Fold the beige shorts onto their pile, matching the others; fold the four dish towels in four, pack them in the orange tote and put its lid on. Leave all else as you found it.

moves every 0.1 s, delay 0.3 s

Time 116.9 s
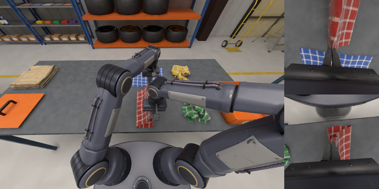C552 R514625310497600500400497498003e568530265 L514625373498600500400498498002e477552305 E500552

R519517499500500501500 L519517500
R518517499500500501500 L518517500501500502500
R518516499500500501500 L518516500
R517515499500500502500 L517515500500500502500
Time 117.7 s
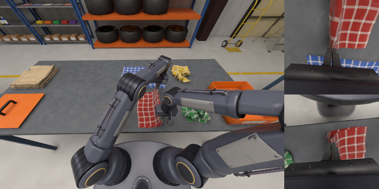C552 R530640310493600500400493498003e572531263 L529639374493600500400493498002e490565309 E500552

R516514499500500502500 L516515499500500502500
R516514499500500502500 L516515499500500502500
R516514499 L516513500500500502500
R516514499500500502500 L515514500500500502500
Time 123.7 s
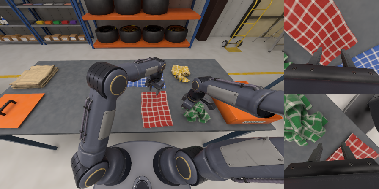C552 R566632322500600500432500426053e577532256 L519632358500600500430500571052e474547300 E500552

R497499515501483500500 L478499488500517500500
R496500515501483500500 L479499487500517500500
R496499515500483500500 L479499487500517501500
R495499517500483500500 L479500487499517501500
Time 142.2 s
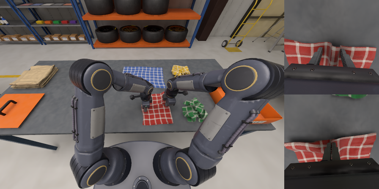C552 R545651342500600500505500400002e566538290 L505657340500600500495500600051e463544301 E500552

L499502499500500500495
hold
hold
hold
L499502499500500500494
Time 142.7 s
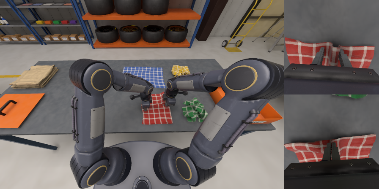C552 R545651342500600500505500400002e566538290 L505657340500600500495500600040e463544301 E500552

hold
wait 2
L499502499500500500495
hold
hold
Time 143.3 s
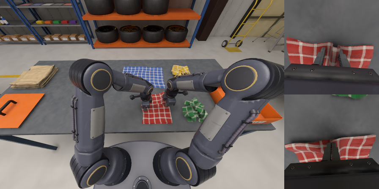C552 R545651342500600500505500400002e566538290 L505657340500600500495500600035e463544301 E500552

hold
L499502498500500500494
hold
hold
hold
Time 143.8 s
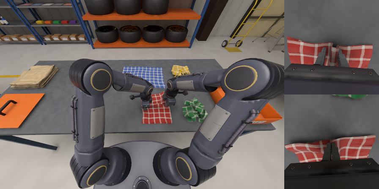C552 R545651342500600500505500400002e566538290 L505657340500600500495500600030e463544301 E500552

L499502499500500500495
hold
hold
hold
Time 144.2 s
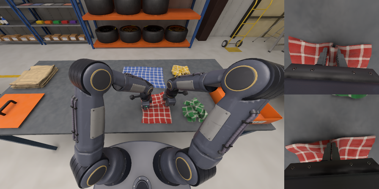C552 R545651342500600500505500400002e566538290 L505657340500600500495500600019e463544301 E500552

L499502499500500501494
hold
L500502499500500500500
hold
L499502499500500500493
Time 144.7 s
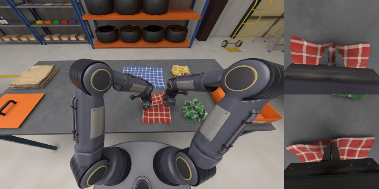C552 R545651342500600500505500400002e566538290 L505657340500600500495500600014e463544301 E500552

L499502499500500500493
L499502499500500500494
L499502499500500500494
L499502499500500500494
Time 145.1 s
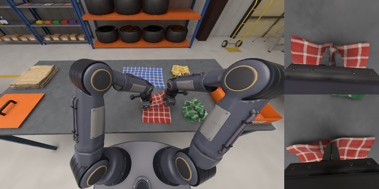C552 R545651342500600500505500400002e566538290 L505657340500600500495500600011e463544301 E500552

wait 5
L499501499
L499500499
hold
L499499499
hold
L500499499
L500498499
L500496499
L499494499
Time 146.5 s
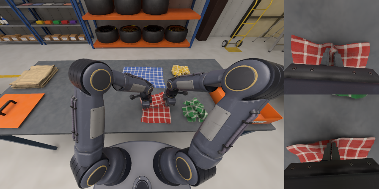C552 R545651342500600500505500400002e566538290 L505656340500600500495500600011e463544301 E500552

L499493499
L500490499
L500489500
L500492499
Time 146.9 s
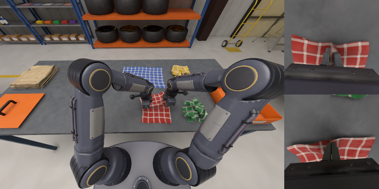C552 R545651342500600500505500400002e566538290 L505655340500600500495500600008e463543300 E500552

hold
hold
hold
hold
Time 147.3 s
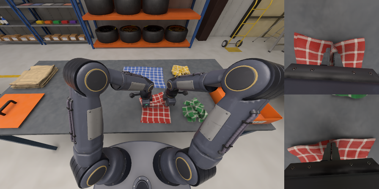C552 R545651342500600500505500400002e566538290 L505651340500600500495500600008e461542299 E500552

R500496499 L499497500
R500492499 L499495500
R499488499 L499493499
R499487498 L499491498
R499485498 L500489498
R500484498 L500487499
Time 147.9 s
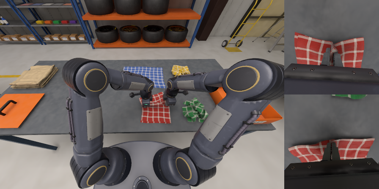C552 R545650342500600500505500400002e566537289 L505651340500600500495500600008e461542298 E500552

R500483498 L500486499
R499483497 L499485498
R499481497 L499484498
R499480497 L499484498
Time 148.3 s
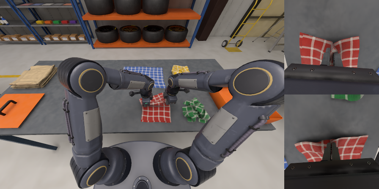C552 R545644342500600501505501400002e567536285 L505647339500600500495500600008e460540296 E500552

R500478496 L500482498
R500477496500501500500 L500481497500501500500
R500476495 L499478496
R499474494 L499476495500501500500
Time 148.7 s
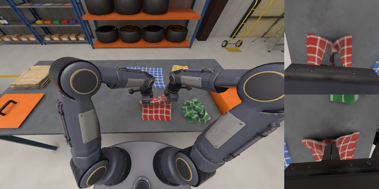C552 R545637341500600501505500400002e569534280 L505640339500600500495500600008e457538294 E500552

R499471494500501500500 L500473494
R500469493 L500471494500501500500
R500468492499501500500 L500469493
R499466492 L500467492500501500500
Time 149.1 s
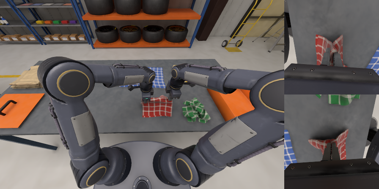C552 R545627339500600501505501400002e570532274 L505632338500600500496500600008e454536290 E500552

R499465491500501500500 L500464492
R500463490 L500462492500501500500
R500461490500501500500 L499461491
R500463491 L499463491500501500500
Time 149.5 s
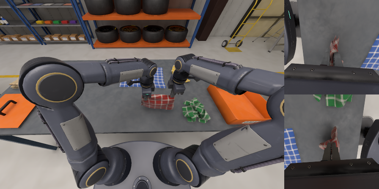C552 R545614337500600500503500400002e572531267 L505619335500600500497500600008e451534285 E500552

R500476494 L499476494
L500490497
hold
hold
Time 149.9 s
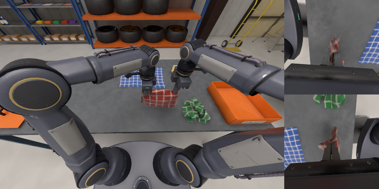C552 R546598333500600500502500400002e575531261 L505603332500600500498500600008e448532280 E500552

hold
hold
hold
B500497500
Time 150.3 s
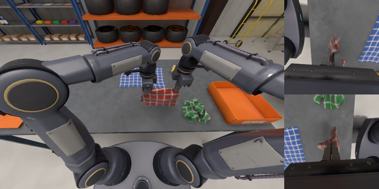C552 R546596333500600500502500400002e575531260 L505601332500600500498500600008e447531280 E500552

B500490500
B501481501
B501472501
B501463501
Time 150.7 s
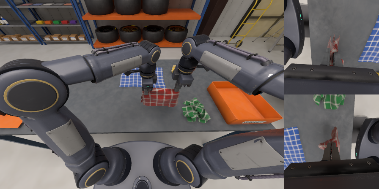C552 R546596333500600500502500400002e575531260 L505601332500600500498500600008e448531280 E500552

B501454501
B502447502
B502442502
B502437502
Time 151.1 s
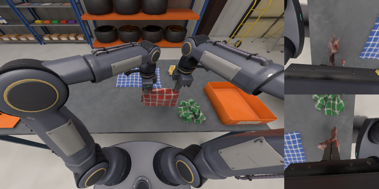C552 R546596333500600500502500400002e576531260 L505601332500600500498500600008e448531280 E500552

B502433502
B502430502
B502427502
B502426502
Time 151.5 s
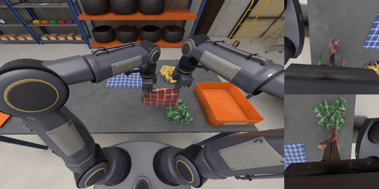C552 R546596333500600500502500400002e575531260 L505601332500600500498500600008e448531280 E500552

B502427502
B502430502
B502431502
B502438502
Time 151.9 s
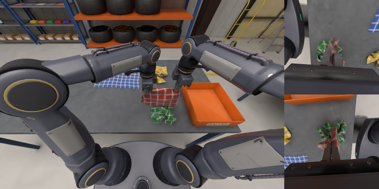C552 R546596333500600500502500400002e575531260 L505601332500600500498500600008e447531280 E500552

B502442502
B502448501
B501455501
B501463501
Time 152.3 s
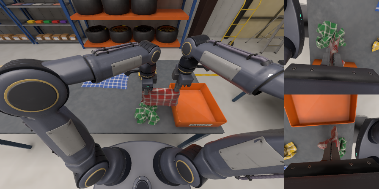C552 R545596333500600500502500400002e574531260 L505601332500600500498500600008e447531280 E500552

R498499498 B501473501
R497499498500500499500 B501481500
R499499499 B500491500
hold
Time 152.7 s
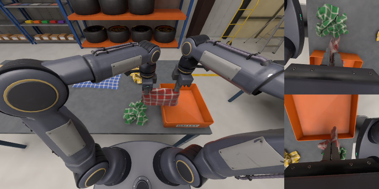C552 R545596333500600500502500400002e574531260 L505601332500600500498500600008e446531280 E500552

hold
hold
hold
hold
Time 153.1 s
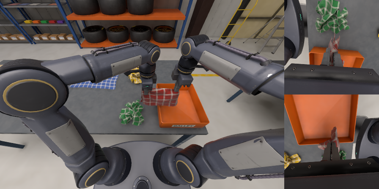C552 R545596332500600500502500400002e574531260 L505601332500600500498500600008e447531280 E500552

hold
hold
E489501
E465505
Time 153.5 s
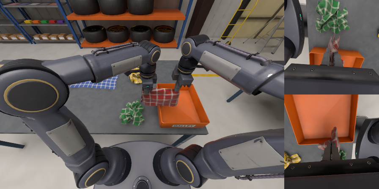C552 R546596332500600500502500400002e575531260 L505601332500600500498500600008e447531280 E500552

E434510
E413514
E412514
E434511
hold
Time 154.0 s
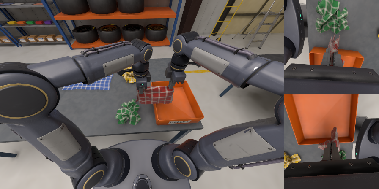C553 R534596337500600500513500401002e571531268 L494601332500600500488500599008e442531274 E494553

hold
hold
hold
hold
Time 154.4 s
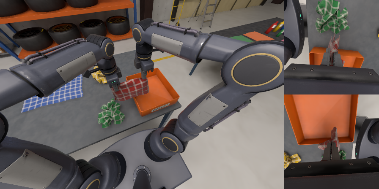C556 R500595344500600500542500409002e556530289 L463600326500600500458500591008e432530255 E476556

hold
R516497511 L516497511
R532495523 L532495524
R541495530500501500500 L541496531
R538496529 L538497530500501500500
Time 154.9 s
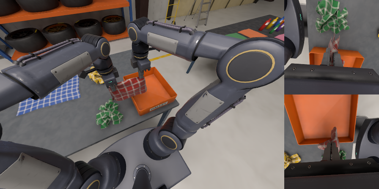C556 R498595344500600500544500410002e555530291 L461600326500600500456500590008e431530254 E475556

R534496528 L533497529
R530497527 L529497528
R526497526500501500500 L526498526
R523498525 L523498525501501500500
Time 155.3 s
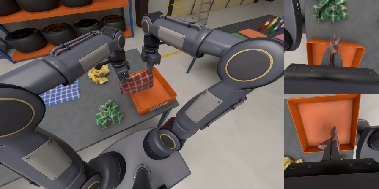C556 R512593355500600500544500410002e556530290 L475598337500600499457501590008e440534267 E475556

R518498523 L518498524
R513499521 L513499522
R507499519501501500500 L507499520
R501500518 L501500518
